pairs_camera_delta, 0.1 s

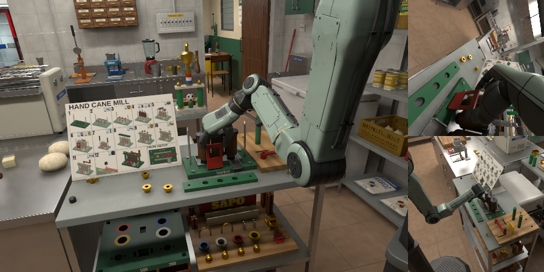R 38 33 992, -5 67 74, -98 12 -17, 35, tips 20 19 148, 20 93 150, 8 54 76, -13 51 67. Camera 515, -5 -92 -39

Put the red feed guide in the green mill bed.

position x=+1 y=+3 z=+3 rotation rx=-0.2 ry=+0.0 rz=+0.1 grip=-15 thumb thumb_x=+1 thumb_y=+17 thumb_z=-3 index index_x=+2 index_y=-19 index_z=-3 middle middle_x=+0 middle_y=+0 middle_z=+0 ring ring_x=+0 ring_y=+0 ring_z=+1
